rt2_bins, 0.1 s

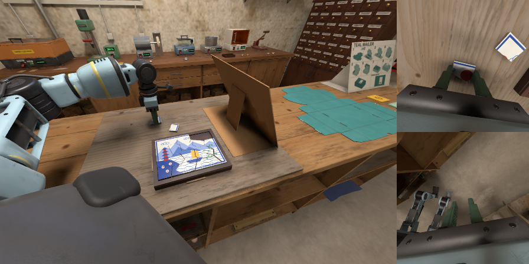R 415 -230 103, 0 0 -100, 50 -87 0, 25. L 486 514 31, 0 2 -100, -57 -82 -1, 46. Base. Head 38 41. Camera 213 52 387, 59 46 -66, 61 -79 0

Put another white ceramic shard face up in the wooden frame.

0 128 128 128 128 128 128 196 128 128 133 128 128 128 172 128 128 128 128 128
